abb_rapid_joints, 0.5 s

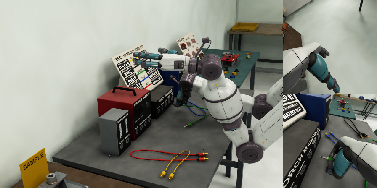R joints 46 6 -14 84 -19 -104 108, 810 -249 42, 37 13 -92, -10 -98 -18, 2, tips 25 41 133, 27 72 136, 9 56 78. L joints 45 -3 20 132 -2 -65 80, 693 376 547, 95 -31 10, -31 -95 -2, 119, tips 21 14 152, 30 -130 154, 6 -130 154. Torso joints 538. Base. Camera 113 1555 881, 44 -82 -36, -89 -45 -4
T_ROB_R: MoveAbsJ [45.8,6.5,-14.0,84.0,-19.1,-103.7,108.3], vmax, fine, tool0;
T_ROB_R: g_MoveTo 2.4;
T_ROB_R: Set_thumb [25.1,41.1,133.0];
T_ROB_R: Set_index [27.0,71.6,135.6];
T_ROB_R: Set_middle [8.9,56.4,78.4];
T_ROB_L: MoveAbsJ [44.8,-3.4,20.5,132.5,-1.8,-65.4,79.8], vmax, fine, tool0;
T_ROB_L: g_MoveTo 119.0;
T_ROB_L: Set_thumb [21.4,13.6,151.9];
T_ROB_L: Set_index [29.9,-129.6,153.6];
T_ROB_L: Set_middle [5.8,-130.1,154.5];
Set_torso [537.7];
Set_base [0.0,0.0,0.0];

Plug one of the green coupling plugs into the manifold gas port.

T_ROB_R: MoveAbsJ [47.6,6.3,-14.0,79.6,-18.6,-98.7,107.8], vmax, fine, tool0;
T_ROB_R: g_MoveTo 0.0;
T_ROB_R: Set_thumb [26.1,52.1,128.0];
T_ROB_R: Set_index [29.0,60.6,129.6];
T_ROB_R: Set_middle [8.9,56.4,78.5];
T_ROB_L: MoveAbsJ [44.8,-3.4,20.5,132.6,-1.8,-65.5,79.8], vmax, fine, tool0;
T_ROB_L: Set_thumb [21.4,13.5,151.9];
T_ROB_L: Set_index [30.0,-129.5,153.6];
Set_base [0.0,0.1,0.0];
